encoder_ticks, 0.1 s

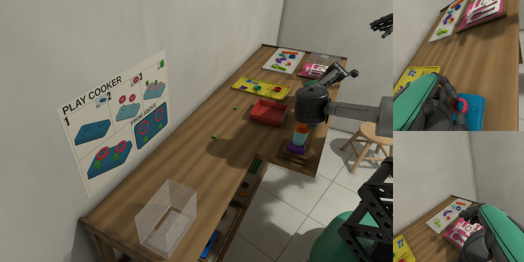R joints 7 59 54 143 67 -90 85, 428 -342 307, 60 48 -64, 69 -72 10, 96, tips 15 -12 123, 21 106 124, 4 106 125, -13 107 122, -28 104 102. L joints 92 19 -90 101 48 -68 61, 510 -97 16, 0 -1 -100, -88 48 0, 14, tips 17 -27 106, 17 -66 108, 7 -45 63, -11 -43 57, -22 -42 51. Torso joints 166. Base. Camera 49 1012 650, 61 -53 -60, -66 -75 0
2130,2717,2665,3672,2813,1028,3019,96,15,-12,123,21,106,124,4,106,125,-13,107,122,-28,104,102,3099,2265,1024,3200,2593,1278,2740,14,17,-27,106,17,-66,108,7,-45,63,-11,-43,57,-22,-42,51,166,0,0,2048

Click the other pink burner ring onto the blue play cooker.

2131,2720,2664,3669,2814,1030,3020,96,15,-12,123,21,106,124,4,106,125,-13,107,122,-28,104,102,3100,2263,1025,3198,2597,1274,2737,0,18,-36,103,19,-56,104,7,-46,63,-11,-43,56,-21,-41,51,166,0,0,2048
